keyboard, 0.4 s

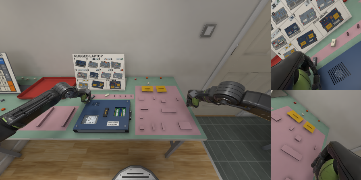R 303 410 326, 0 100 -1, 1 1 100, 0, tips 21 44 80, 17 46 124, 6 43 75, -10 41 66, -23 39 59. L -335 493 430, 0 100 -1, 0 -1 -100, 0, tips 17 -35 107, 19 -53 109, 7 -44 69, -10 -42 61, -21 -40 55. Base. Head 0 42. Camera 1319, 0 67 74, 100 0 0

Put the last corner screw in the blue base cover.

L> a2 f1 w1
